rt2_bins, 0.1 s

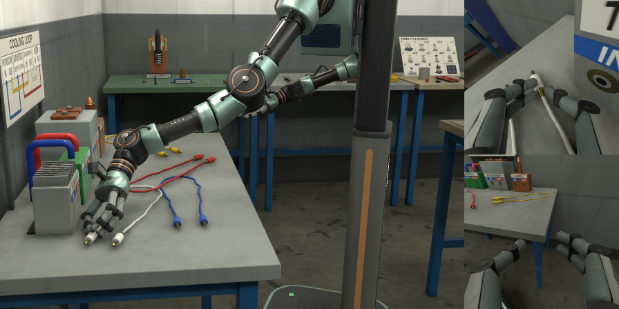R 393 -260 70, 74 57 -36, 63 -78 6, 49, tips 0 -34 145, 12 32 147, -12 32 147. L 411 791 16, -3 82 -56, 91 -21 -36, 10, tips 0 13 142, 12 -14 145, -12 -14 145. Base. Camera -194 1703 487, 30 -92 -27, -95 -31 1

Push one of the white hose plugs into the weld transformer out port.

0 128 128 128 128 128 128 156 128 128 128 128 128 128 128 128 128 128 127 128 129 128 128 218 128 135 131 128 123 129 128 123 129 128 128 128
